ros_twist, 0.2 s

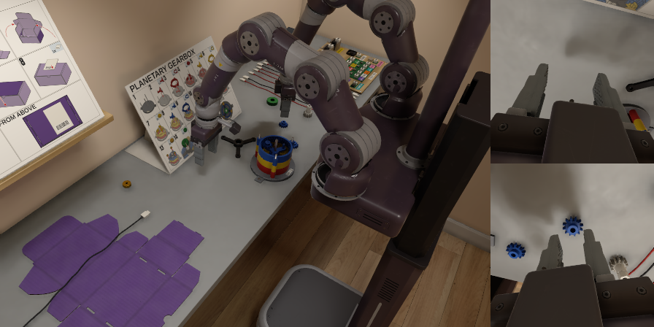R 418 -231 67, -1 1 -100, 53 -84 -2, 30. L 484 143 80, 1 0 -100, 6 -100 0, 61. Base. Camera -106 932 948, 37 -64 -67, -83 -55 7

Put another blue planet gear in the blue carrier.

right_twist: {linear: {x: 0.002, y: 0.002, z: -0.077}, angular: {x: -0.03, y: -0.03, z: 0.03}}
right_gripper: {position: 0.024}
left_twist: {linear: {x: 0.000, y: 0.000, z: 0.000}, angular: {x: 0.00, y: 0.00, z: 0.00}}
left_gripper: {position: 0.061}
cmd_vel: {linear: {x: 0.000, y: 0.000}, angular: {z: 0.00}}
